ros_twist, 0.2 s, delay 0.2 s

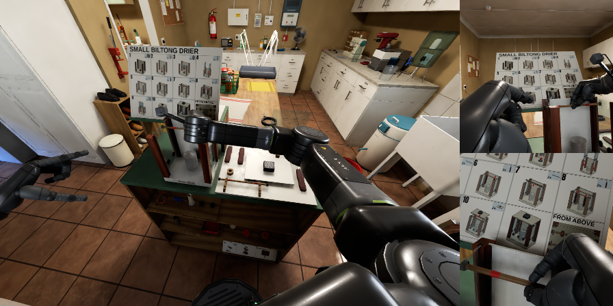R 622 -40 232, 52 31 -79, 80 -50 33, 0, tips 16 39 124, 16 57 125, 7 45 63, -10 43 56, -22 42 51. L 441 250 263, 25 -83 -50, -73 18 -66, 72, tips 15 12 123, 16 -106 124, 6 -43 74, -10 -40 66, -21 -39 60. Base. Head -20 42. Camera 71 -26 576, 70 -25 -67, -34 -94 0

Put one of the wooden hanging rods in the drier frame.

right_twist: {linear: {x: 0.000, y: 0.000, z: 0.000}, angular: {x: 0.00, y: 0.00, z: 0.00}}
right_gripper: {position: 0.005}
right_thumb: {thumb_x: -0.001, thumb_y: -0.018, thumb_z: 0.000}
right_index: {index_x: -0.003, index_y: 0.013, index_z: 0.000}
right_middle: {middle_x: 0.000, middle_y: 0.002, middle_z: 0.008}
right_ring: {ring_x: 0.000, ring_y: -0.003, ring_z: 0.005}
right_little: {little_x: 0.000, little_y: 0.000, little_z: 0.000}
left_twist: {linear: {x: 0.000, y: 0.000, z: 0.000}, angular: {x: 0.00, y: 0.00, z: 0.00}}
left_gripper: {position: 0.072}
left_thumb: {thumb_x: 0.000, thumb_y: 0.000, thumb_z: 0.000}
left_index: {index_x: 0.000, index_y: 0.000, index_z: 0.000}
left_middle: {middle_x: 0.000, middle_y: 0.000, middle_z: 0.000}
left_ring: {ring_x: 0.000, ring_y: 0.000, ring_z: 0.000}
left_little: {little_x: 0.000, little_y: 0.000, little_z: 0.000}
cmd_vel: {linear: {x: 0.000, y: 0.000}, angular: {z: 0.00}}
head: {pan: 0.00, tilt: 0.00}
